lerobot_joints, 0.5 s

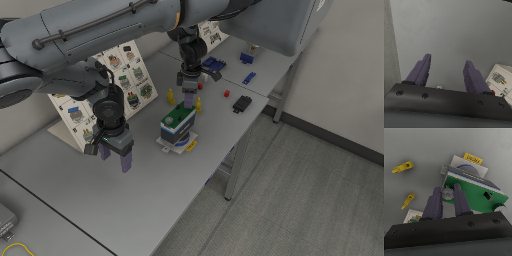R joints 55 20 -106 108 -73 -39 146, 243 -59 143, 0 0 -100, -51 86 0, 25. L joints 71 67 -123 124 -49 -32 48, 243 312 173, 0 0 -100, 100 0 0, 65. Torso joints 647. Base. Camera -190 706 858, 34 -64 -69, -84 -54 8
{"right_j1.pos": 55.4, "right_j2.pos": 19.9, "right_j3.pos": -105.9, "right_j4.pos": 108.0, "right_j5.pos": -72.9, "right_j6.pos": -39.5, "right_j7.pos": 146.3, "right_grip.pos": 26, "left_j1.pos": 70.9, "left_j2.pos": 66.6, "left_j3.pos": -122.6, "left_j4.pos": 124.2, "left_j5.pos": -48.8, "left_j6.pos": -32.5, "left_j7.pos": 47.6, "left_grip.pos": 69, "t1.pos": 647.0, "forward.pos": 0.0, "left.pos": 0.0, "turn_left.pos": 0.0}

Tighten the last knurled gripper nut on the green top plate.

{"right_j1.pos": 52.8, "right_j2.pos": 20.7, "right_j3.pos": -102.8, "right_j4.pos": 107.6, "right_j5.pos": -75.2, "right_j6.pos": -41.0, "right_j7.pos": 163.1, "right_grip.pos": 18, "left_j1.pos": 70.9, "left_j2.pos": 66.6, "left_j3.pos": -122.6, "left_j4.pos": 124.2, "left_j5.pos": -48.8, "left_j6.pos": -32.4, "left_j7.pos": 47.6, "left_grip.pos": 69, "t1.pos": 647.1, "forward.pos": 0.1, "left.pos": 0.0, "turn_left.pos": 0.0}
